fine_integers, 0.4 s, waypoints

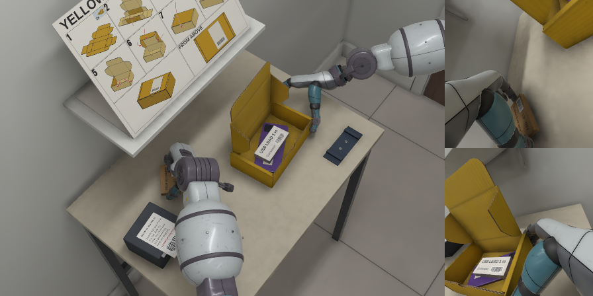R 825 -100 38, -12 81 -57, 99 15 0, 119, tips 21 -20 147, 30 137 149, 6 131 154. L 956 255 30, 34 34 -88, -71 70 0, 57, tips 22 -4 153, 22 -109 155, 9 -55 85. Base. Camera 323 661 1338, 38 -37 -85, -75 -66 -5
82486,-10022,3759,-14987,-17364,-7823,11900,2135,-2045,14707,3013,13686,14859,608,13103,15444,95568,25544,3010,-10274,24623,2653,5732,2156,-406,15338,2173,-10883,15459,870,-5474,8521,0,0,0

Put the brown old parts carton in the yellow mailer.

82469,-10028,3740,-14992,-17369,-7776,11900,1971,-1428,14907,3041,12887,15154,607,12262,15547,90097,24419,5503,-10275,24627,2665,4232,2114,-1507,15338,2255,-9783,15490,871,-5477,7949,-4,2,3
